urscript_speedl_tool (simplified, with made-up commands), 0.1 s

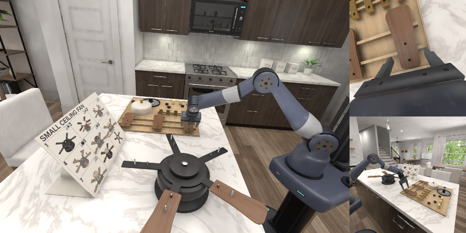R 132 556 934, 2 87 49, 100 -1 -3, 84. Base. Camera 614, 3 47 88, 100 -7 0

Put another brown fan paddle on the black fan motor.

speedl(in_tool([-0.035, -0.003, 0.046, 0.00, 0.00, 0.00]), a=5)
rq_move(60)
set_base([0.000, 0.000, 0.00])
